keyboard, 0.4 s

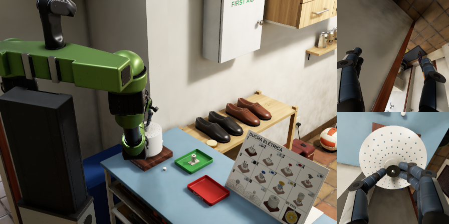R -139 1065 1763, -1 100 -1, -52 -1 -85, 26, tips 0 -22 145, 12 21 147, -12 20 146. L -855 1017 1924, -21 88 43, -37 33 -87, 126, tips 0 75 145, 12 -74 147, -12 -74 147. Base. Camera 2129, -1 49 87, 100 2 0

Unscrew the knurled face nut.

R> d1 r1 s1 e45 thumb 0 1 1 index 0 -4 0 middle 0 -2 1
